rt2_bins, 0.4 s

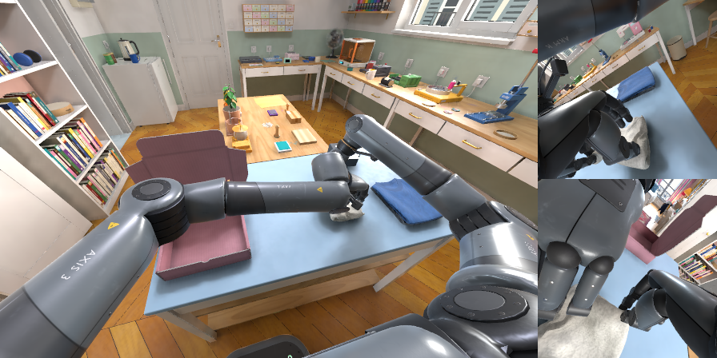R 535 -346 113, 0 -12 -99, 4 99 -12, 0, tips 13 39 123, 24 51 125, 6 45 63, -14 43 56. L 419 -362 131, 1 -12 -99, -29 95 -12, 38, tips 16 -19 124, 26 -74 125, 6 -74 125, -15 -74 121. Base. Head -14 43. Camera 130 -21 579, 71 -18 -68, -25 -97 0

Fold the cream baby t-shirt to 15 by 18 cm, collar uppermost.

0 128 141 113 120 127 133 255 128 128 128 128 128 128 128 128 128 128 128 128 126 141 126 130 129 133 145 129 127 128 128 128 128 128 128 128 128 128 128 128 128 128 128 128
